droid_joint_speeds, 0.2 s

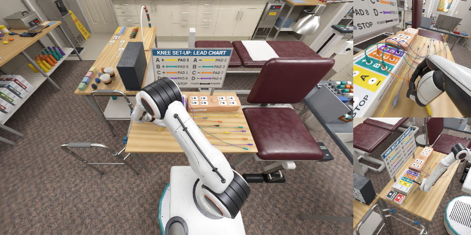R joints -43 50 98 147 -68 18, 586 243 38, 41 1 -91, 0 -100 -1, 0, tips 25 58 155, 27 74 157, 9 64 89, -14 61 79, -31 59 72. Torso joints 567. Base. Head 0 54. Camera 14 158 864, 58 0 -81, 0 -100 0

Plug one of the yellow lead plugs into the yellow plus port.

[0.00, 0.00, 0.00, 0.00, 0.00, 0.00, 1.00, 0.000, 0.000, 0.000, 0.000, 0.000, 0.000, 0.000, 0.000, 0.000, 0.000, 0.000, 0.000, 0.000, 0.000, 0.000, 0.000, 0.000, 0.000, 0.00, 0.00, 0.00]
